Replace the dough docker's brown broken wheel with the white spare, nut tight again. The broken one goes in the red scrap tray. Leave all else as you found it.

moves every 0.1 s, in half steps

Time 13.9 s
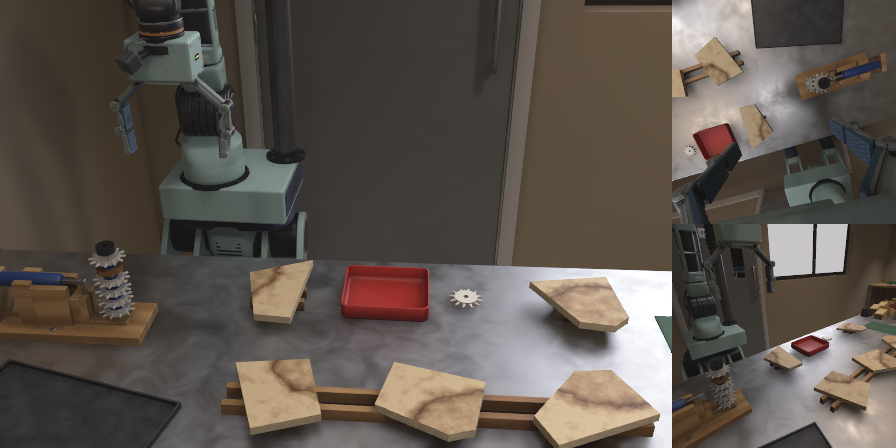C528 R435611507500600501401500514138e429540595

R500500500500500500460
R485500495500500500460
R462500488498500501460
R434504480498500501460
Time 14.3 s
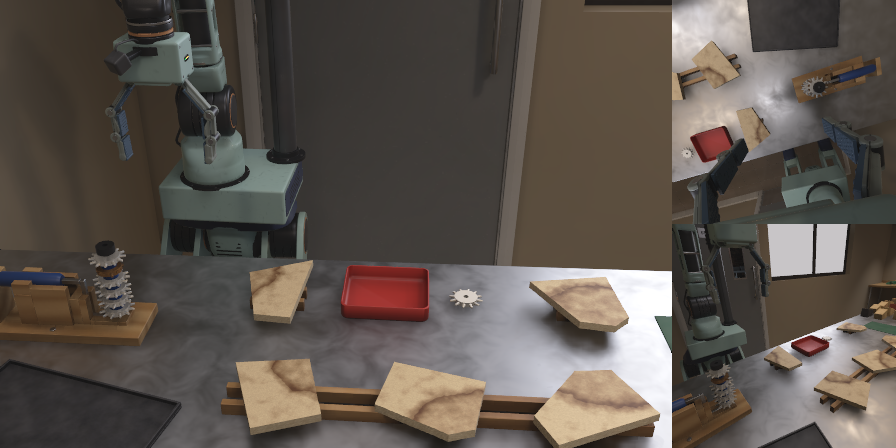C528 R430612506500600500401500514115e429540594

R410508476500500500460
R402524471500500500460
R406544473500500500460
R429564480500500500462
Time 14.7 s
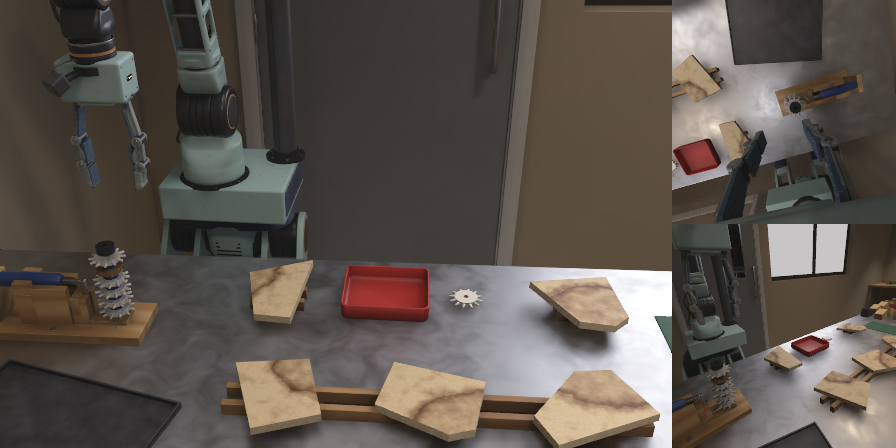C528 R409618500501600500401501514057e426542588

R454580486
R479570492
R492544498
R498520501
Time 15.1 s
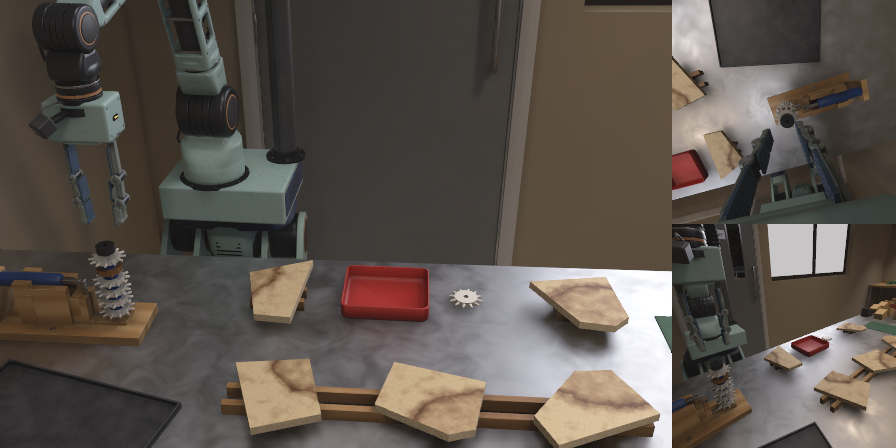C528 R405631499501600500401501514041e424543583

hold
hold
hold
hold
R490512499498516501500
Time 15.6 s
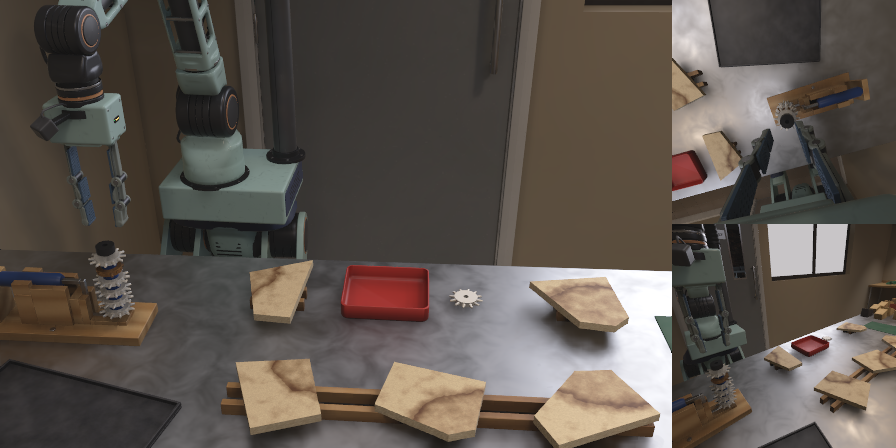C528 R405632499500600500401500514041e424543583

R481524500498536501500
R485520502500564500500
R494506501500586500500
R501500502500596500500
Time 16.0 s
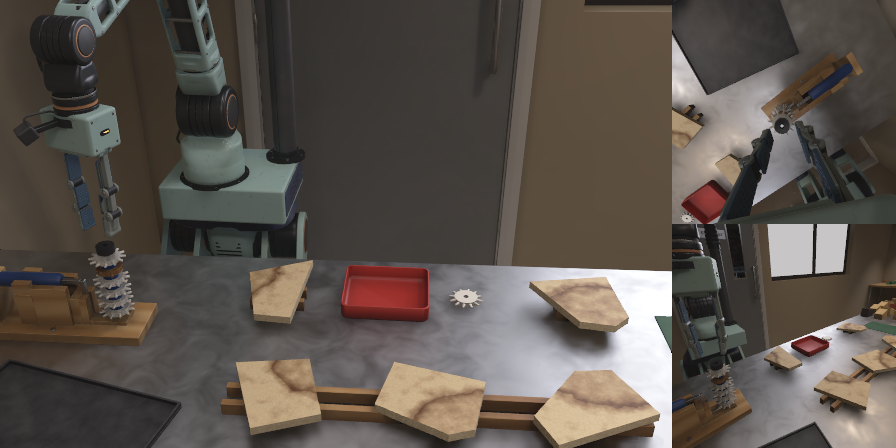C528 R402635499500600500416500555041e424543583

R500500500499600498500
R500500500499600498500
R500500500499598498500
R500500500500598500500
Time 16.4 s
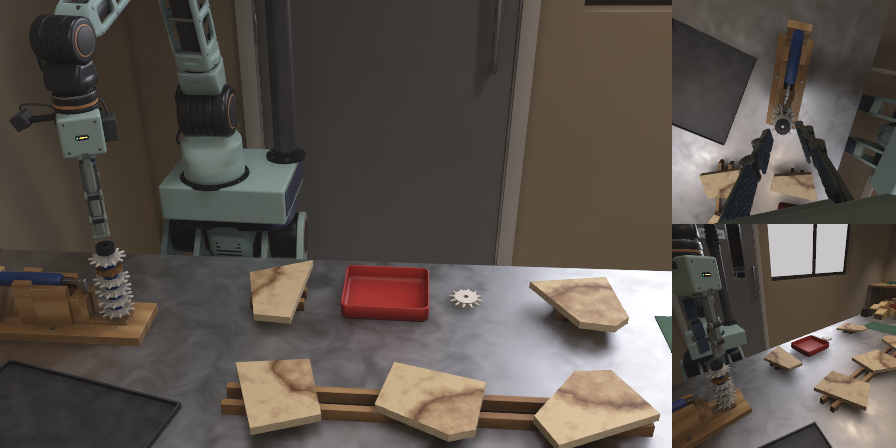C528 R402635499500600500475500597041e425543582

R500500500500600500500
R500500500500600500500
R500500500499598498500
R500500500499598498500
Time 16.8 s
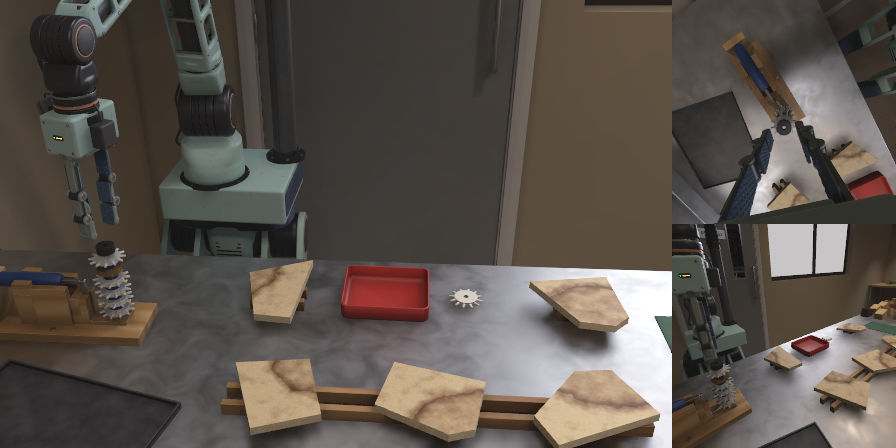C528 R402635499500600500547500588041e426543582

R500500500500600500500
R500500500500598500500
R500500500499592498500
R500500500499558498500
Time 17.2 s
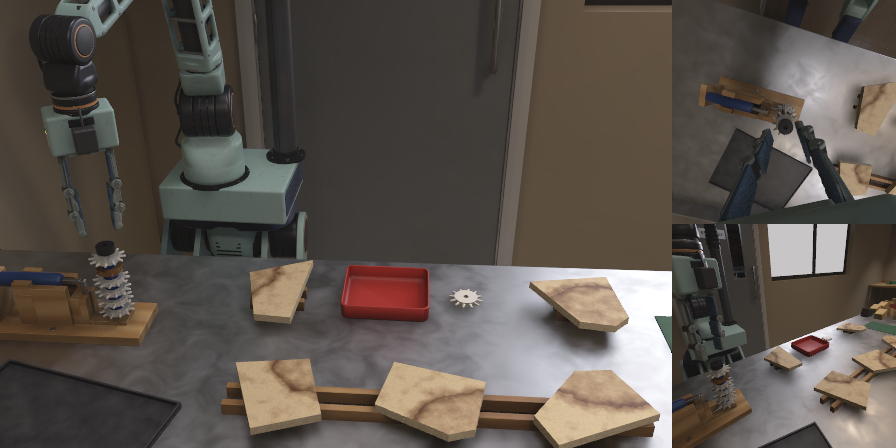C528 R402635499500600500593500535041e427543582

R500500500500522500500
R500500500
hold
hold
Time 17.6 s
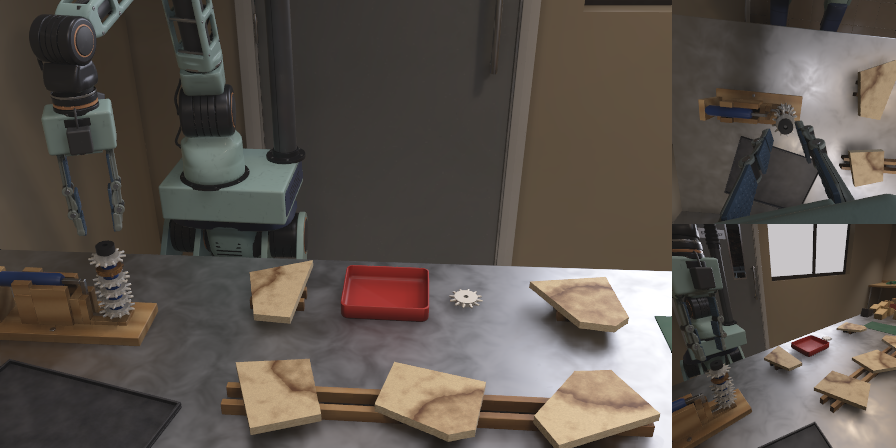C528 R402635499500600500597500526041e427543582

R503518498
R506536494
R504544495
R502540499
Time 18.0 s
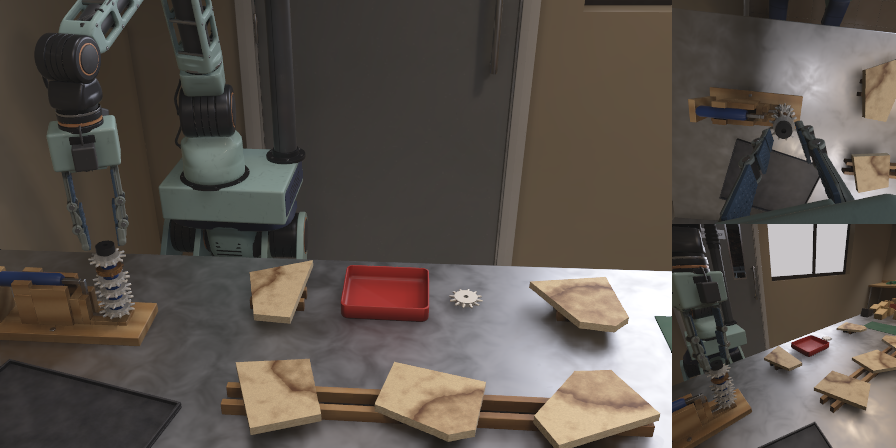C528 R403642499500600500596500526041e427544579

R500532500
R500524500
hold
R500502500
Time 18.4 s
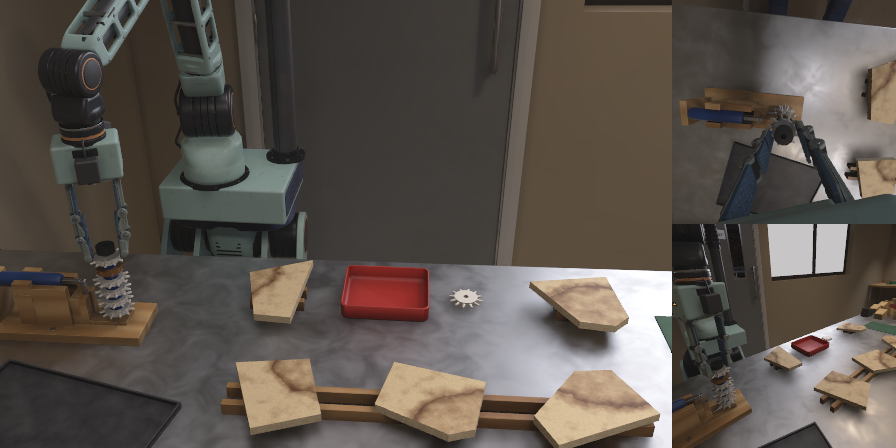C528 R403646499500600500596500526041e427545578

hold
hold
R500504500
R500508500
R500508500
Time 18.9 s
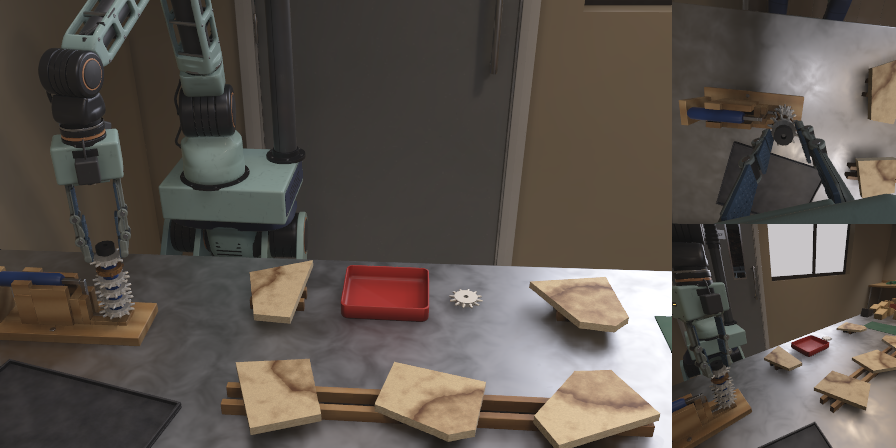C528 R403646499500600500596500526041e427545578

hold
hold
R498496501502500499492
R498486501502500499490
R500484500500500500490
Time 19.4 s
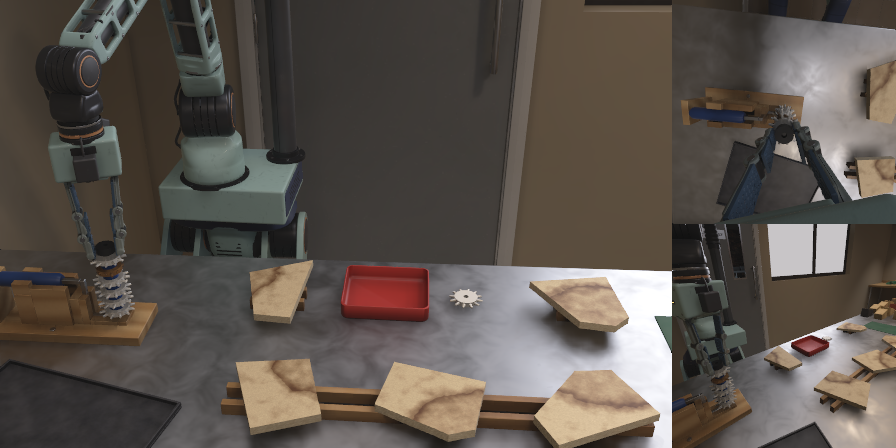C528 R403645499500600500596500526030e427545578

R501492502498500501469
hold
R500500500
hold
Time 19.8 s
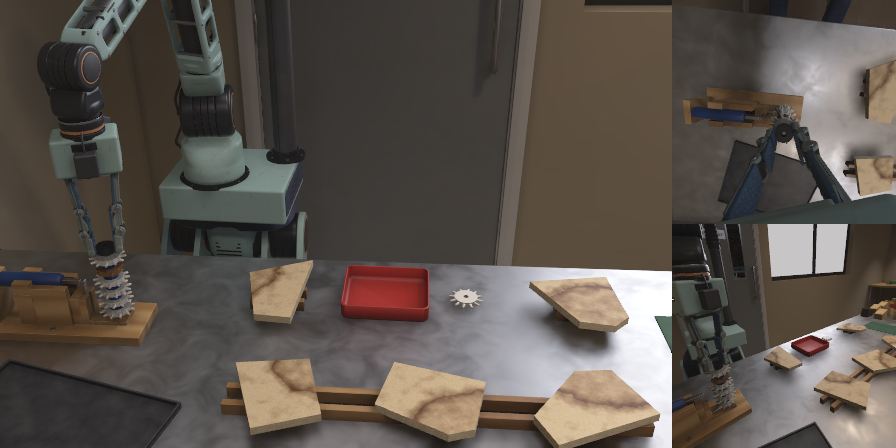C528 R403644499500600499596500526027e427544579

R500500500500492500500
R500500500501454502500
R499500498501414502500
R499500498501394502500
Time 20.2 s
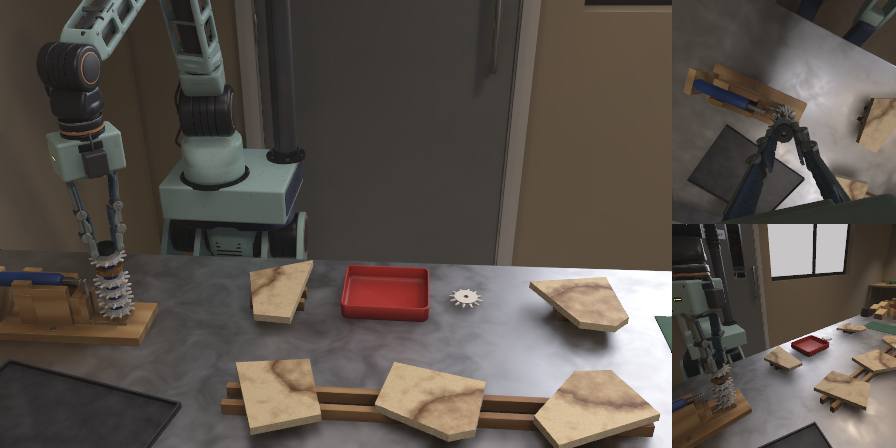C528 R403644499500600500577500564027e427544579

R500500500500390500500
R500500500500390500500
R500500500499390503500
R500500500499392503500
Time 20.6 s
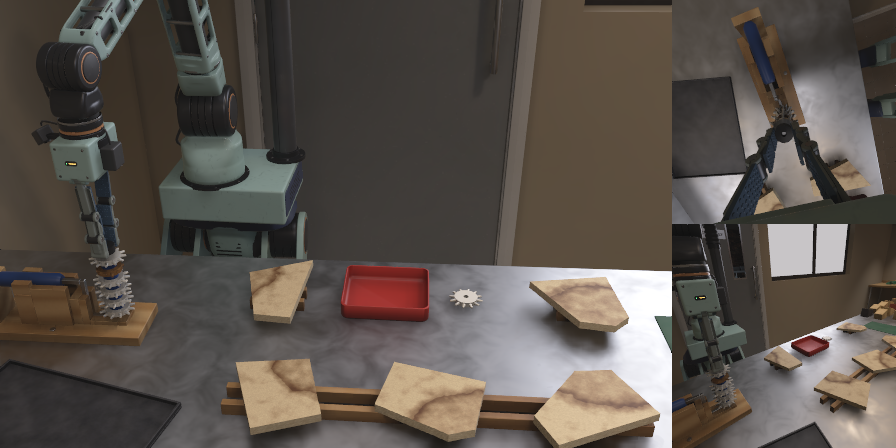C528 R403644499500600500506500600027e425544579

R499500498501390502500
R499500498501390502500
R500500500498392501500
R500500500498392501500
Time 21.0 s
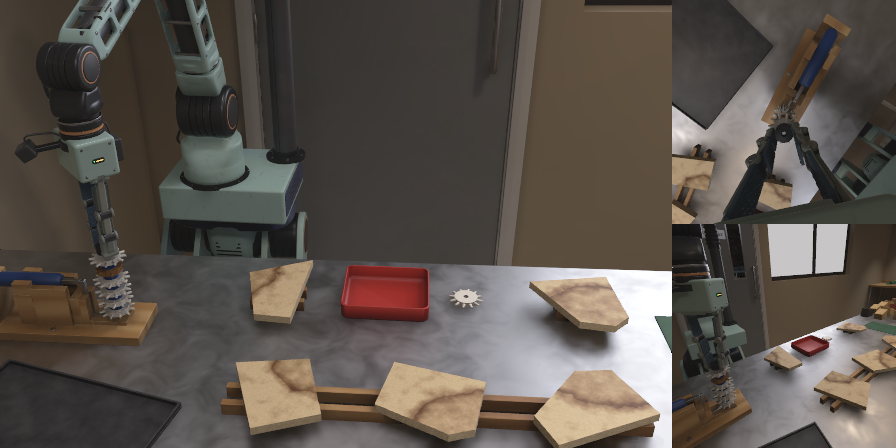C528 R403644499500600500432500573027e423544579

R500500500501392502500
R499500498501392502500
R500500500498392501500
R500500500498390501500
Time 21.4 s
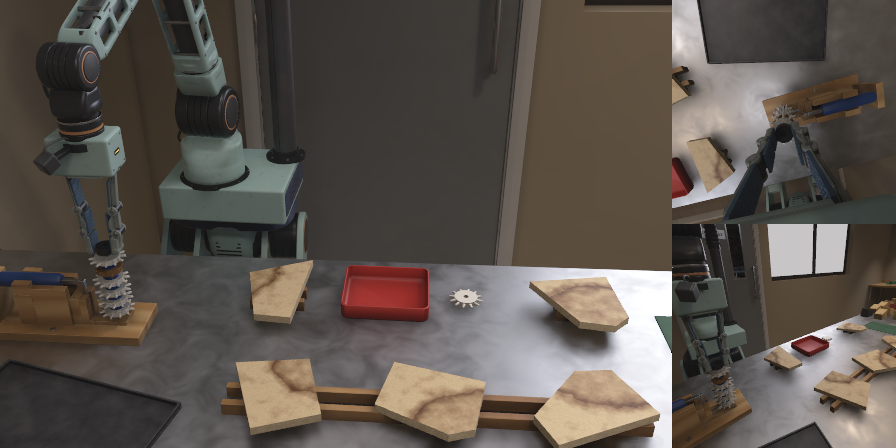C528 R403644499500600500400500501027e422544580

R500500500499390503500
R501500497501392502500
R499500498501392502500
R500500500498392501500
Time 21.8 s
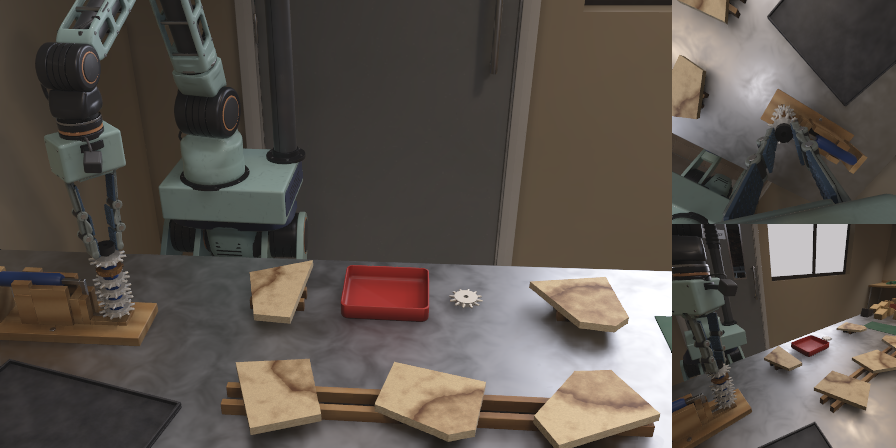C528 R403644499501600501431501428027e420544580

R500500500498392501500
R500500500499390503500
R500500500499390503500
R500500500498390501500
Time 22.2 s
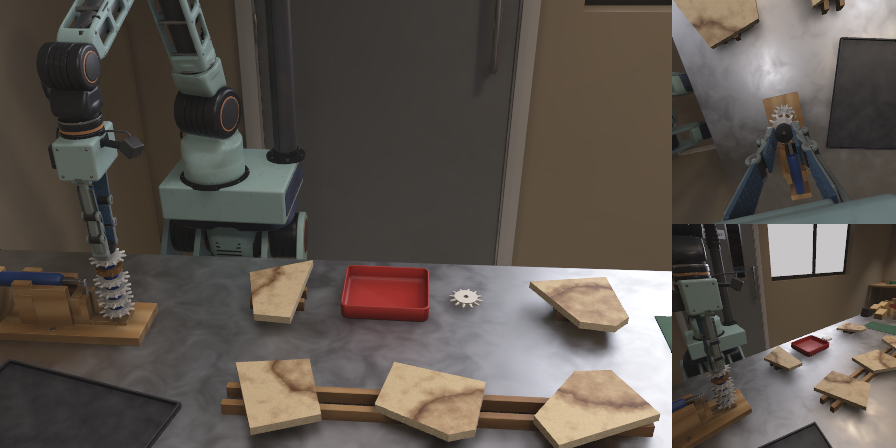C528 R403644499500600500505500400027e419544581

R500500500501392502500
R501500497501390502500
R500500500500396500500
R500500500498428501500
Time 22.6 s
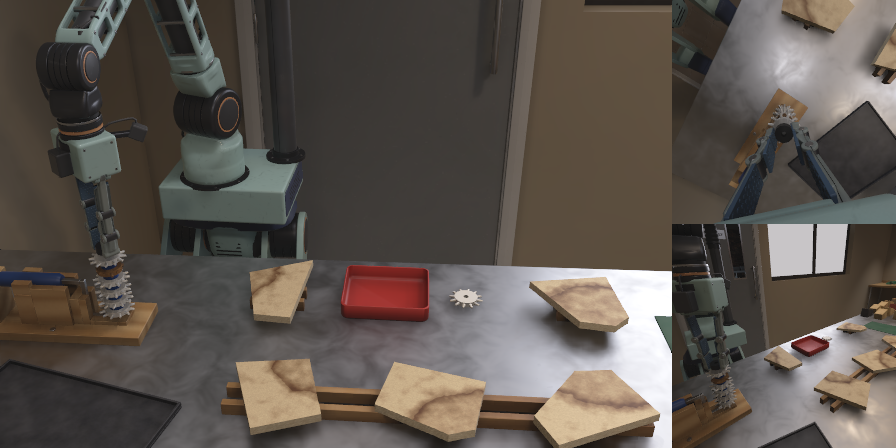C528 R403644499500600500572500431027e417545581

R500500500498460501511
R500500500500482500500
R500500500
hold
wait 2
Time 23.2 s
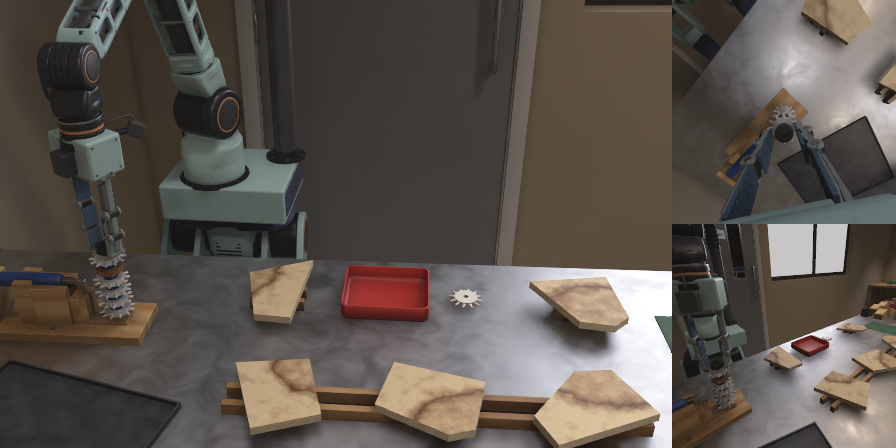C528 R403644499500600500580500440038e417544581

R500500500500544500500
R500500500500588500500
R500500500500604500500
R500500500498606501500
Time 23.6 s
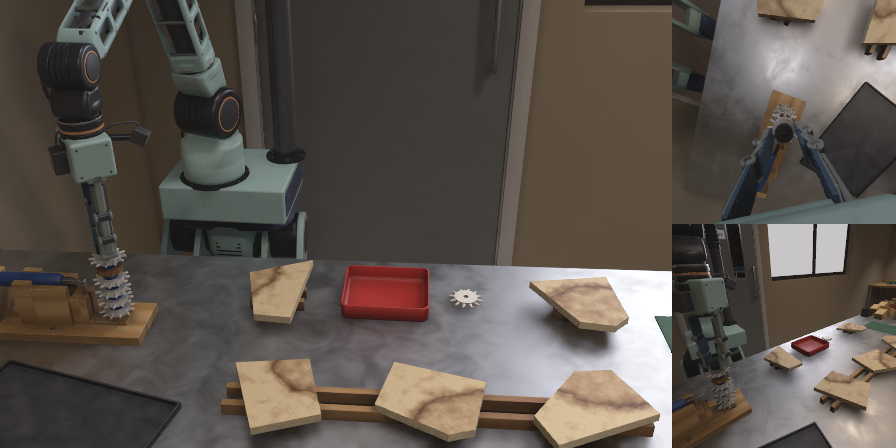C528 R403644499500600500541500409038e418544581

R500500500498606501500
R500500500499606498500
R500500500499606498500
R500500500499604498500
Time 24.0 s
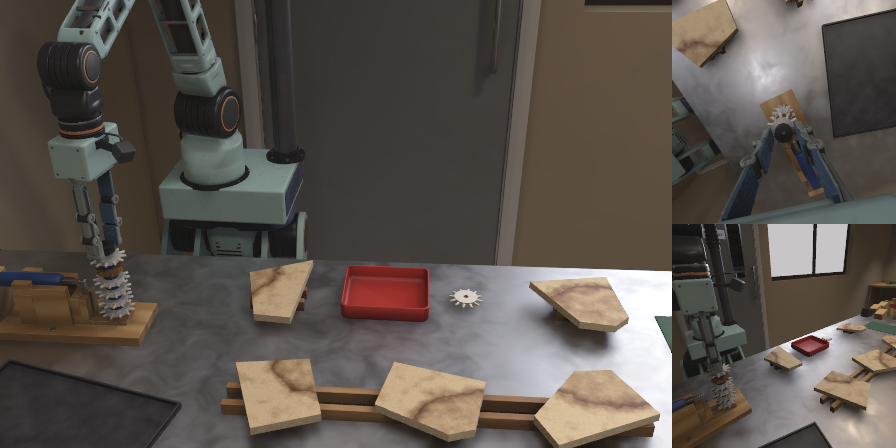C528 R403644499500600500463500407038e420544581

R500500500500604500500
R500500500500604500500
R500500500499606498500
R500500500499606498500
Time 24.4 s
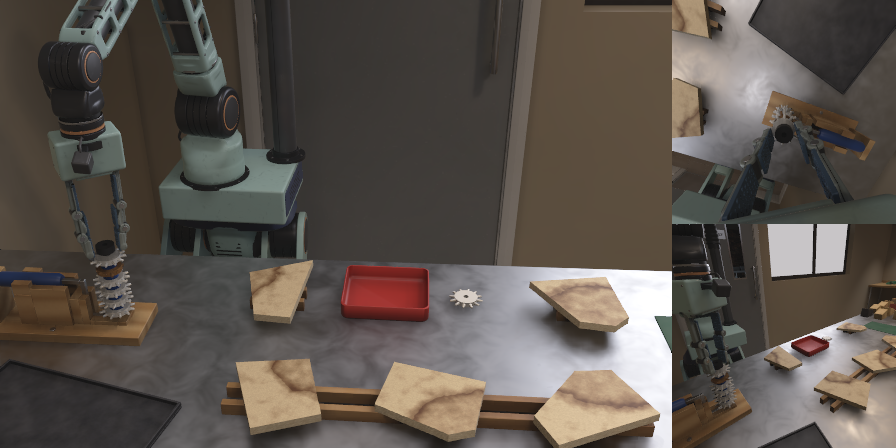C528 R403644499500600500408500460038e421544580

R500500500500606500500
R500500500500604500500
R500500500499606498500
R500500500499604498500
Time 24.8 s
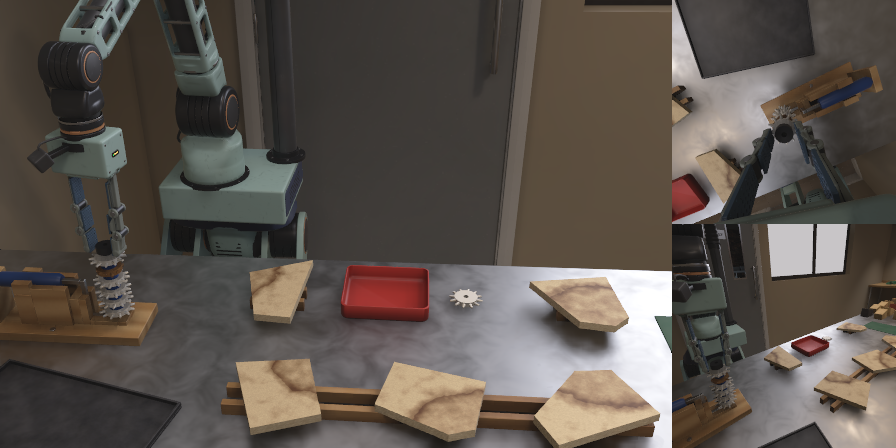C528 R403644499500600500407500538038e423544580

R500500500499604498500
R500500500500606500500
R500500500500606500500
R500500500499606498500
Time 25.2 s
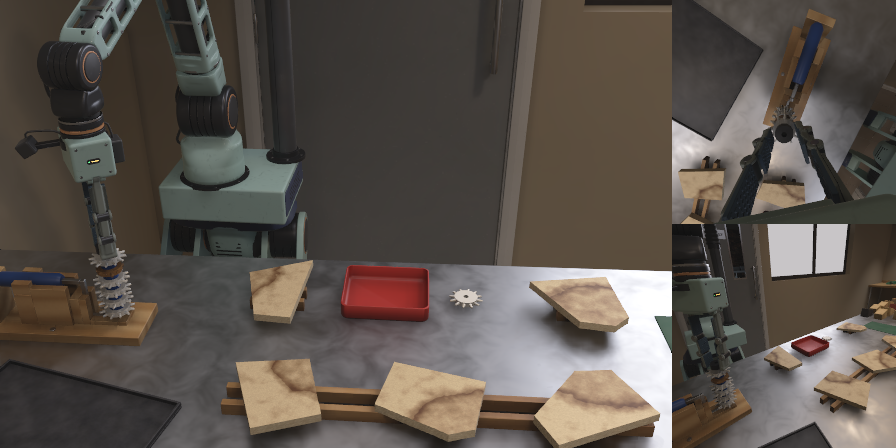C528 R403644499500600500461500592038e424544579

R500500500499604498500
R500500500499606498500
R500500500500606500500
R500500500500606500500
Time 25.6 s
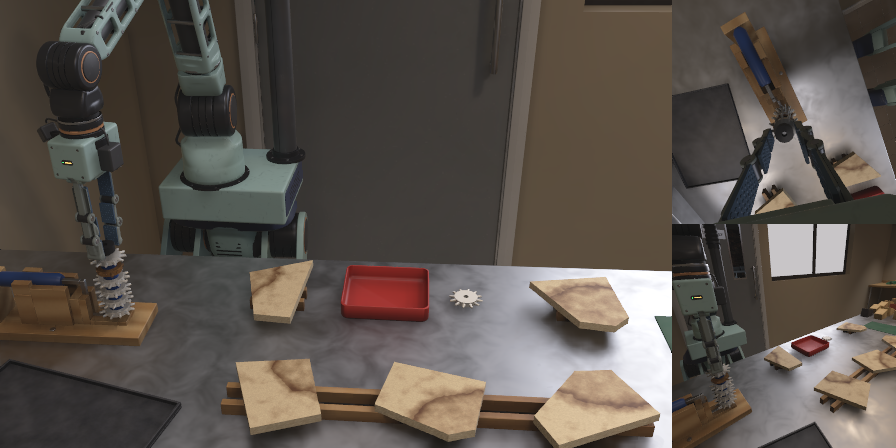C528 R403644499500600500538500593038e426544579

R500500500500606500500
R500500500499604498500
R500500500499606498500
R500500500500598500500
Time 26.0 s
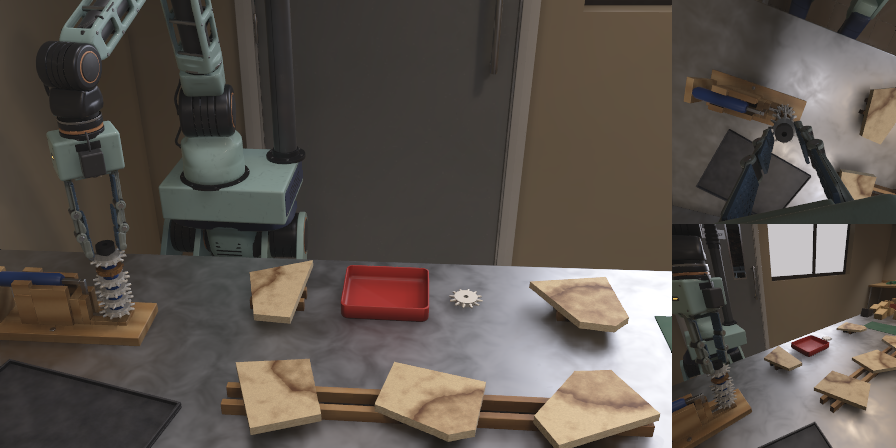C528 R403644499500600500592500538038e427544579

R500500500500562500500
hold
R500500500
R500500500500500500462
